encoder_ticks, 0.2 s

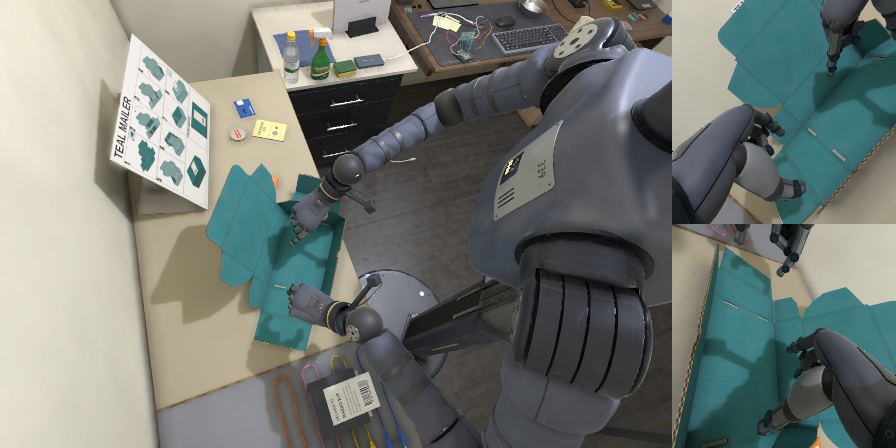R joints 27 24 -66 90 38 -39 -23, 444 16 901, 21 2 -98, 27 96 8, 67, tips 15 -9 124, 15 103 125, 6 44 75, -10 40 66, -22 39 60. L joints -25 31 -21 118 -11 -41 38, 362 204 920, 18 -1 -98, -98 13 -18, 43, tips 15 -8 125, 15 -89 127, 6 -44 74, -10 -40 66, -21 -39 59. Torso joints 922. Base. Camera 313 380 1747, 6 -44 -90, -92 -38 12
2350,2320,1299,3068,2483,1609,1791,67,15,-9,124,15,103,125,6,44,75,-10,40,66,-22,39,60,1762,2402,1804,3388,1918,1583,2484,43,15,-8,125,15,-89,127,6,-44,74,-10,-40,66,-21,-39,59,922,0,0,2048

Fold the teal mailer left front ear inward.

2375,2291,1251,3000,2508,1630,1719,70,15,-11,124,15,105,124,6,44,74,-10,40,67,-21,39,60,1691,2248,1858,3377,1751,1568,2552,50,15,-2,124,15,-92,126,6,-43,75,-10,-41,66,-21,-39,60,922,0,0,2048
